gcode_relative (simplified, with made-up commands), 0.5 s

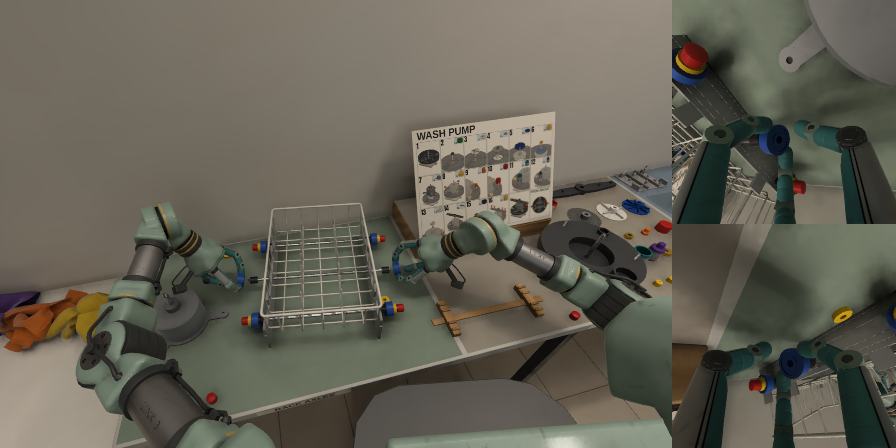R 558 -18 905, 26 57 -78, -28 82 50, 35, tips 0 -25 147, 23 13 147, -23 12 147. L 546 421 908, 1 -44 -90, -2 90 -44, 31, tips 0 21 144, 22 -10 145, -23 -11 146. Base. Camera 42 176 1571, 72 -3 -69, -6 -100 -2

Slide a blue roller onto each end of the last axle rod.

T1 G91 G1 X-0.5 Y6.3 Z1.4 A0.0 B0.0 C1.0 S19.9
T1 M100 (middle) 1.0 0.0 0.0
T2 G91 G1 X-0.2 Y-8.0 Z-0.1 A-2.3 B-0.7 C0.0 S16.7
